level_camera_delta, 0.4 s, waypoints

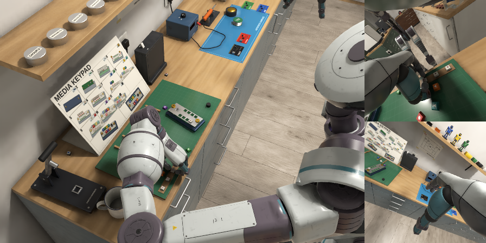R 486 692 1161, 0 100 0, -86 0 51, 119, tips 21 -14 152, 30 130 154, 6 130 155. L -24 1083 661, 0 100 0, -91 0 41, 9, tips 24 -37 133, 26 -79 135, 9 -54 93. Camera 1097, 1 77 64, 100 -1 0

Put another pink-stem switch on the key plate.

R500500500500499500500t500500500i500500500 L500500500500500500492t500496500i500508500m500500499
